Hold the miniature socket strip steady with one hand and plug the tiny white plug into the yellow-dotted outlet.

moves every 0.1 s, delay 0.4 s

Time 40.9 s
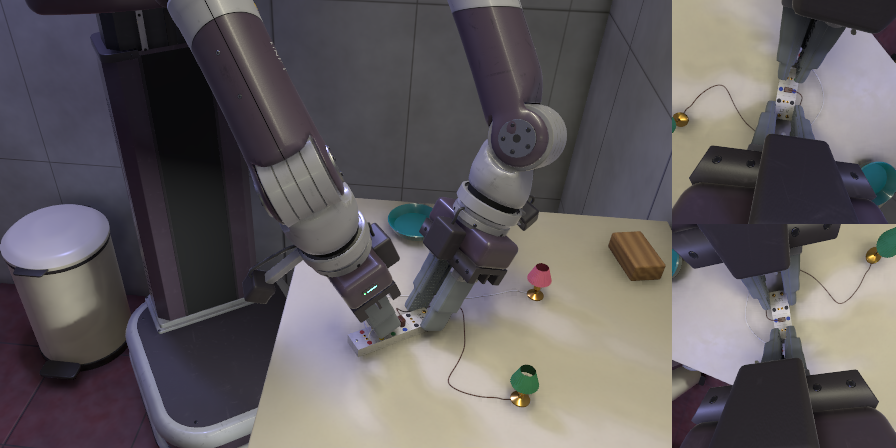C537 R514632381536591518545500411009e457534410 L526634385462590481455500589023e524537443

R499499502
R498497501
R497494500
R495489499
R494484499
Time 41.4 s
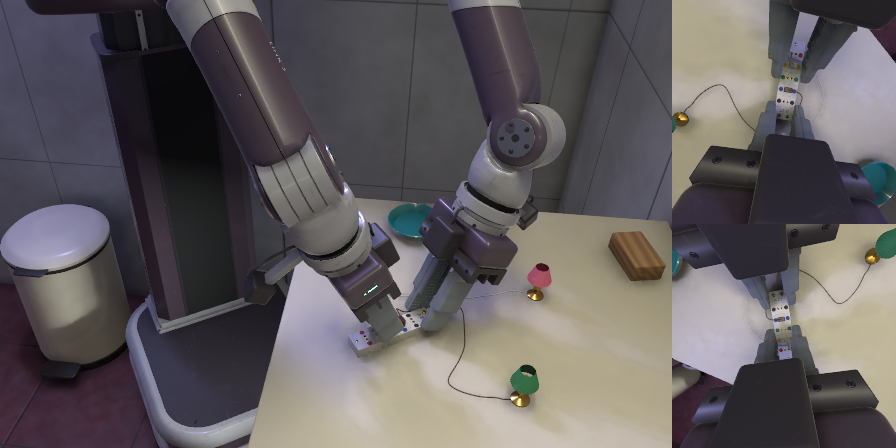C537 R514632380536591518545500411022e457534410 L526634385462590481455500589023e524537443

R494474498
R493466497
R492462497
R492463498
R493469499
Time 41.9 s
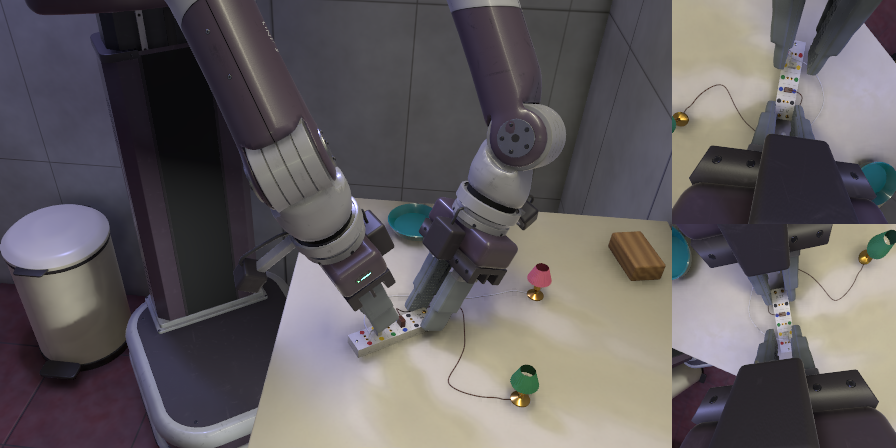C537 R512625379536591518545500411022e457526409 L526634385462590481455500589023e524537443

R495478499
R497489500
hold
R499499501
hold
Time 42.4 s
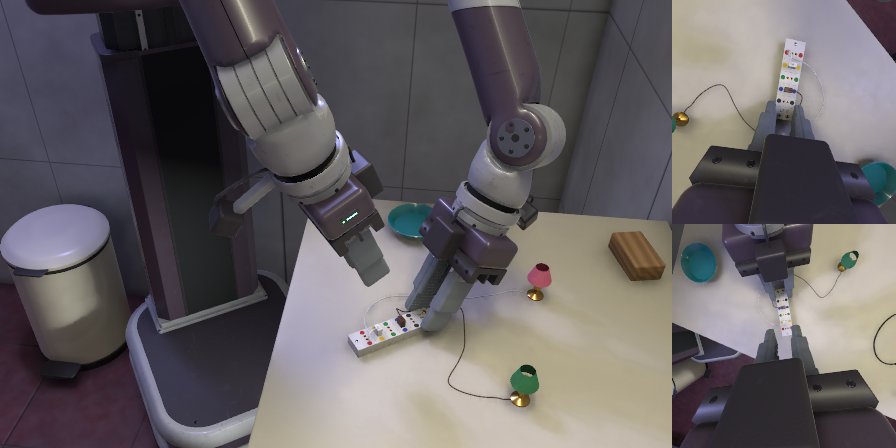C537 R508608378536591518545499411022e454510409 L526634385462590481455500589023e524537443

L499500501
L499495501
L499490500
L499486497500497500500
L499485492500493500500
L499489486500488500500
L499495480500484500500
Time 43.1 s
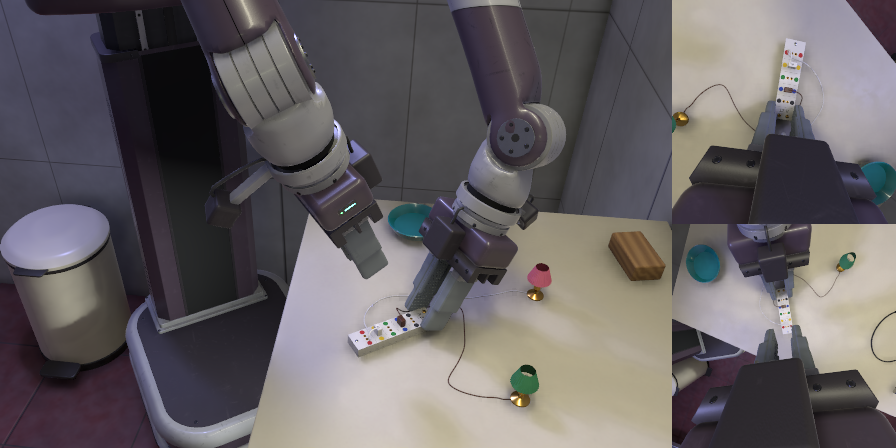C537 R508607378536591518545500411022e453509409 L526633384462590480455500589023e524535443

L499499478500482500500
L499500478500482499500
L500502481500484499500
L500505485499487500500
L499510492499492500500
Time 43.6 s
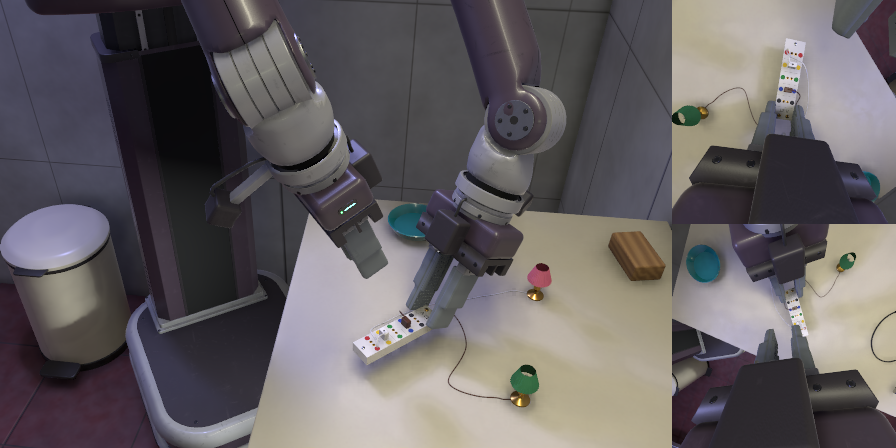C537 R508607378536591518545500411022e453509409 L526628377467591474438500578023e522533441

L499513498
L500510501
L500504502
L499501502
hold
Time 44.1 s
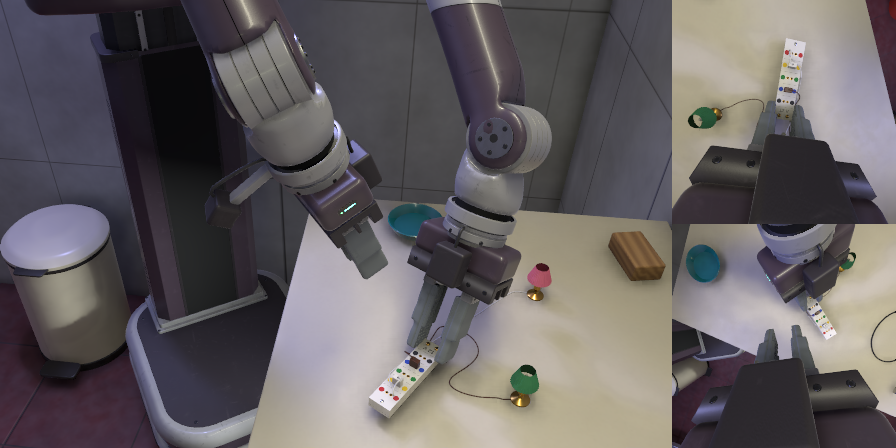C537 R508607378536591518545500411022e453509409 L526632369474591467422500562023e519541441

hold
L499501502501500500516
hold
hold
L499498501
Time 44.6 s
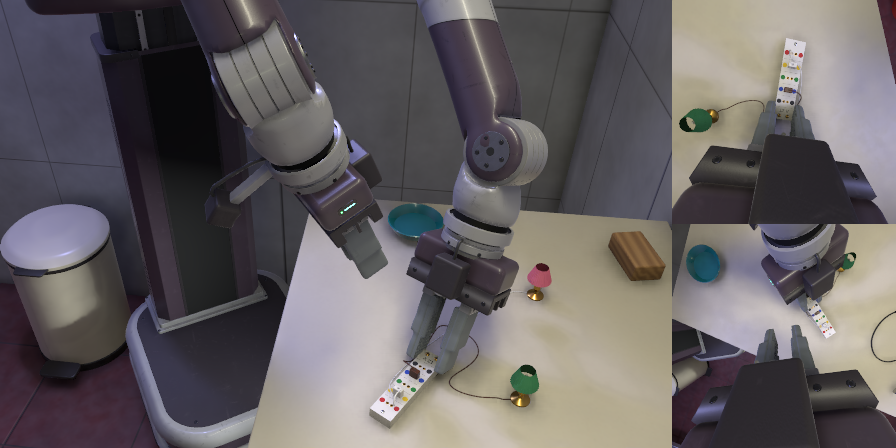C537 R508607378536591518545500411022e453509409 L526634369474590466422500562023e519542441

L499496501
L499493501
L499487502
L500480504
L502472505
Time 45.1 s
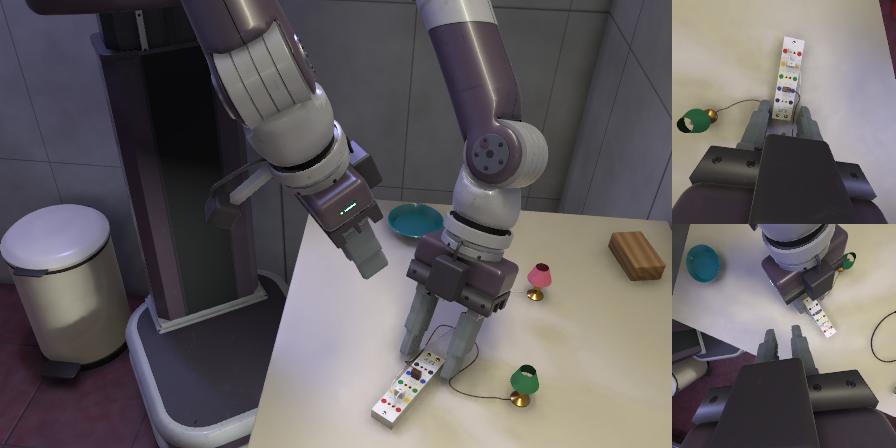C537 R508607378536591518545500411022e453509409 L526634369474591467421500562039e519543441

L504466507
L504468507
L503474506
L501483504500501500500
L500492502
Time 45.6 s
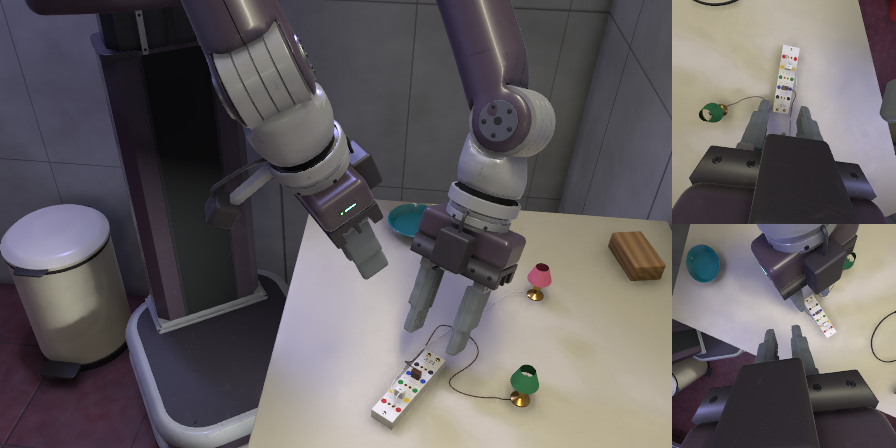C537 R508607378536591518545500411022e453509409 L527622370474591467421500562039e520528441

hold
hold
hold
hold
hold
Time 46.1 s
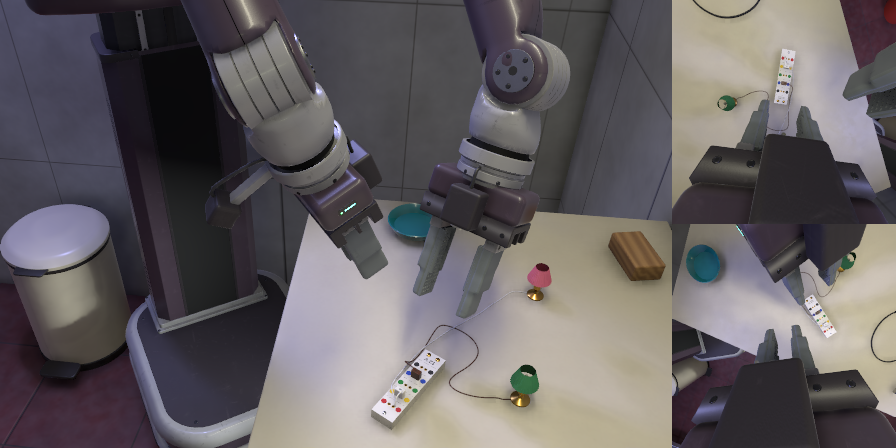C537 R508607378536591518545500411022e453509409 L529615372474591467422500562039e521521442

hold
hold
hold
hold
hold
